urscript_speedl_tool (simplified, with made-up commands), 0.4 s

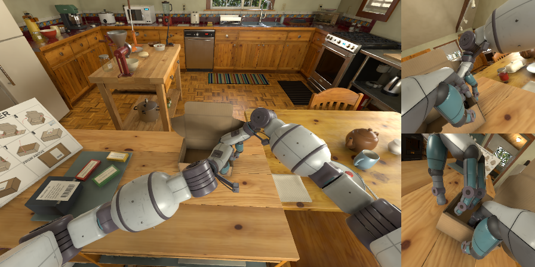R 134 620 536, 0 100 -1, -99 0 11, 26, tips 22 35 153, 30 81 155, 6 82 154. L 112 557 446, 29 89 34, -26 42 -87, 35, tips 21 -30 153, 30 -86 154, 6 -85 154. Base. Head 9 41. Camera 648, 0 66 75, 100 0 0

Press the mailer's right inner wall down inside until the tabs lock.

right: speedl(in_tool([0.002, -0.012, 0.000, 0.00, 0.00, 0.00]), a=5)
right: rq_move(255)
right: set_thumb([0.009, 0.076, -0.024])
right: set_index([-0.002, -0.047, -0.017])
right: set_middle([0.000, -0.023, -0.010])
left: speedl(in_tool([0.000, 0.000, 0.000, 0.00, 0.00, 0.00]), a=5)
left: rq_move(180)
left: set_thumb([0.000, 0.000, 0.000])
left: set_index([0.000, 0.000, 0.000])
left: set_middle([0.000, 0.000, 0.000])
set_base([0.000, 0.000, 0.000])
set_head([0.00, 0.00])
